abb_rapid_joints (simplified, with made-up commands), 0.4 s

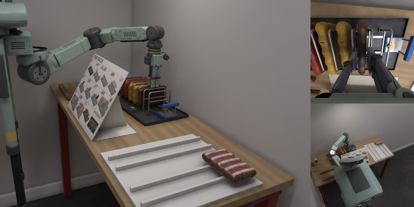R joints -26 112 86 81 69 97 -63, 762 -166 129, 0 0 -100, 11 -99 0, 25. Torso joints 613. Base. Camera 165 -1387 505, 42 84 -34, 90 -43 5
MoveAbsJ [-26.1,111.7,85.8,81.1,69.0,97.2,-63.4], v10, fine, tool0;
g_MoveTo 24.9;
Set_torso [613.3];
Set_base [0.0,0.0,0.0];

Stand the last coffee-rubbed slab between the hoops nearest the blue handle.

MoveAbsJ [-24.3,115.7,83.5,75.0,66.3,102.2,-61.0], v150, fine, tool0;
Set_base [0.0,-0.1,0.0];
